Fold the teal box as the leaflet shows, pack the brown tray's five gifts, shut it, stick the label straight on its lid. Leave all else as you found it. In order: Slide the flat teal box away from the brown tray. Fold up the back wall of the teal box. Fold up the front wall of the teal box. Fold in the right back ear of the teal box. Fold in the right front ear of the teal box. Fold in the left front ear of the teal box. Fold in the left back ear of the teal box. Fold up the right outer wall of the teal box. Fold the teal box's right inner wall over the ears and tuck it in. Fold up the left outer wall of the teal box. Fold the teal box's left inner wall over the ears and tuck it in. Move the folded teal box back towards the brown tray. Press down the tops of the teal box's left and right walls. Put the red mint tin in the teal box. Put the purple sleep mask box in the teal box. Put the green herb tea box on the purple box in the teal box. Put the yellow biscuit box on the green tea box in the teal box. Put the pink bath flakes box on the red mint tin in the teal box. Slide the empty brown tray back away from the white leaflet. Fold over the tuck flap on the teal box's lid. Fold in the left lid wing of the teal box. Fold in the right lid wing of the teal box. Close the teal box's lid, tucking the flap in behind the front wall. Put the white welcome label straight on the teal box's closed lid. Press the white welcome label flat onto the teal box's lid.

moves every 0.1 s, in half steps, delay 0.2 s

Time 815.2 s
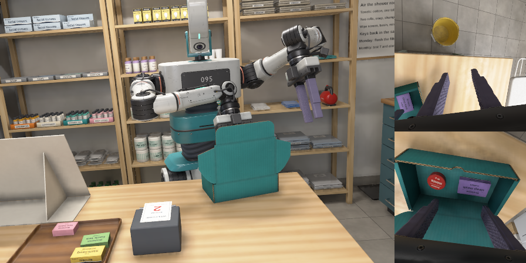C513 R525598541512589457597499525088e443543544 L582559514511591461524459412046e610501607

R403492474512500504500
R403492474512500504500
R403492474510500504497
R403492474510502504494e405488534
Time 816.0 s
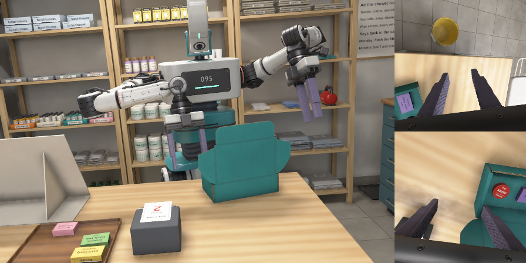C513 R481594528508596472597500525085e400540556 L582559514511591461524459412046e610501607

R419496438504504502500
R425496432502504502500
R432496427500504502500
R434496423500506502500
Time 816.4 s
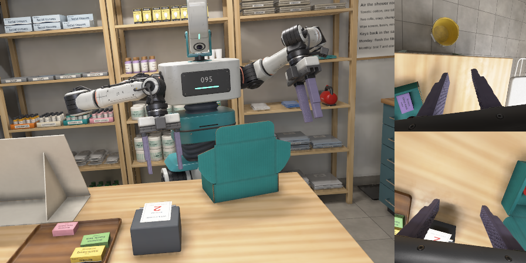C513 R463593516506597476597499523085e390539563 L582559514511591461524459412046e610501607

R434498421
R436498421498504500500
R436496423498506500500e504494496
R436496423498506502500e510488490
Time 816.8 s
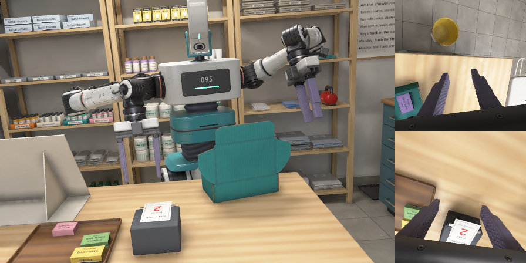C513 R448592499505597477598499520085e390539564 L582559514511591461524459412046e610501607

R436496421498506502500e518496486
R436496421e524496481
R436504423498504502500
R442514429496506502500
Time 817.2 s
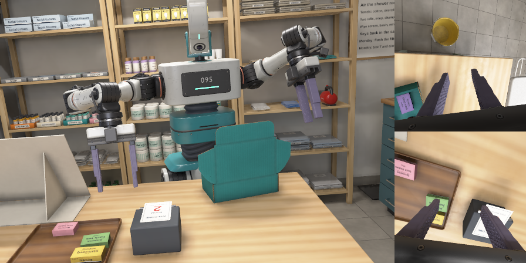C513 R433592481505597477599499516085e394538560 L582559514511591461524459412046e610501607

R463544451
R485568476
R496550492
hold
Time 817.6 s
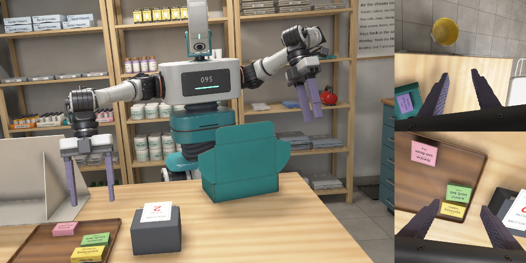C513 R422598469504597477599499514085e400541556 L582559514511591461524459412046e610501607

hold
hold
R500532490500502500503
R502560480500504500497
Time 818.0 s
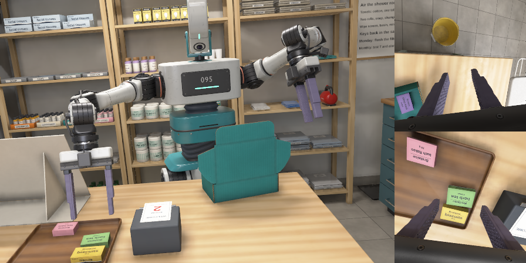C513 R422602468503597476599500514085e399542557 L582559514511591461524459412046e610501607

R504562480500504500500
R502548486
R500532494
R498518498
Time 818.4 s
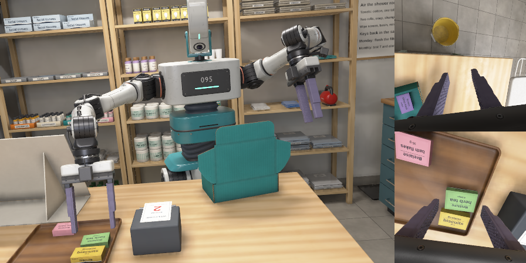C513 R423612465503597476599500511084e404545555 L582559514511591461524459412046e610501607

R488508498
R478504498
R474500497
R476500497
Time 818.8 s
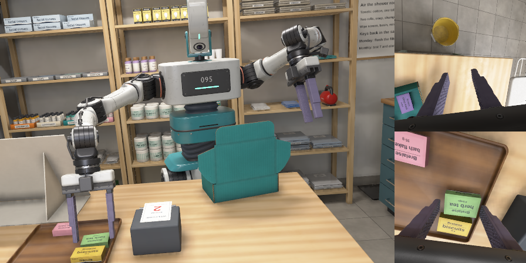C513 R421617464503597476599500511082e405548554 L582559514511591461524459412046e610501607

R490500500
R506502500
R508508500
R504516500
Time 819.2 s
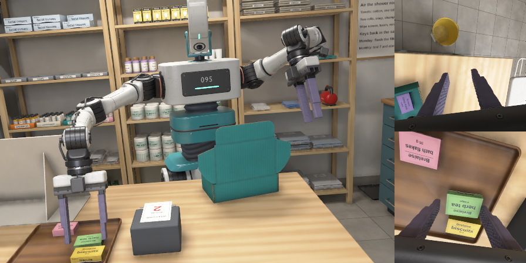C513 R418618464503597476599500511082e405548554 L582559514511591461524459412046e610501607

R500512500
hold
hold
R500500500500502500479
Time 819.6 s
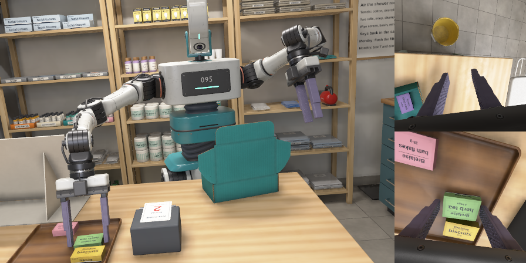C513 R418620464503597476599500511082e405549554 L582559514511591461524459412046e610501607

hold
hold
hold
hold
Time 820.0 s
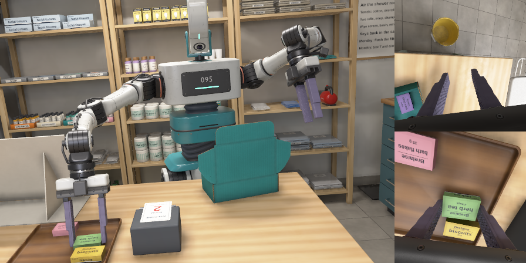C513 R418620464503597476599500510068e405549554 L582559514511591461524459412046e610501607

R500500500500498500491
R500486500
R498462500
R500446500e494470498
R502442500
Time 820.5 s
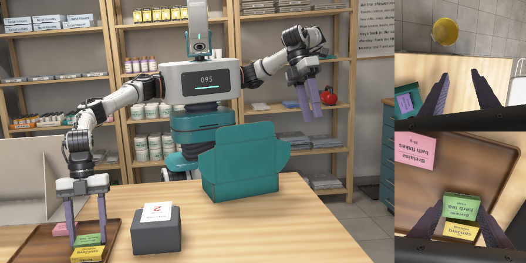C513 R418618464503597476599500511068e404547554 L582559514511591461524459412046e610501607

R500454502
hold
hold
R500500498
